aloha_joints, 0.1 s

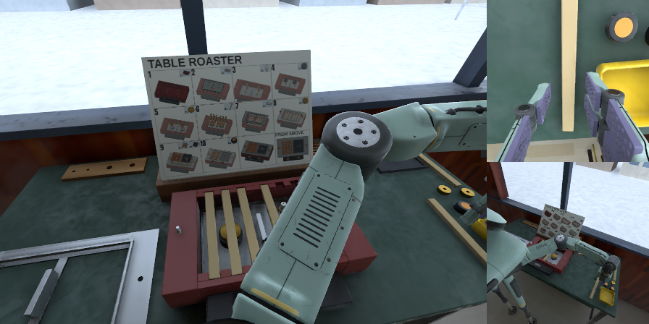R joints 36 107 90 67 -107 -97 82, 430 -583 73, -1 1 -100, -9 -100 -1, 38. Torso joints 540. Base. Camera 239 -15 478, 75 -13 -65, -17 -99 0
[0.629, 1.874, 1.568, 1.163, -1.860, -1.698, 1.425, 0.32, 0.540, 0.000, 0.000, 0.000]

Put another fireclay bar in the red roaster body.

[0.623, 1.873, 1.568, 1.173, -1.854, -1.688, 1.422, 0.32, 0.540, 0.000, 0.000, 0.000]
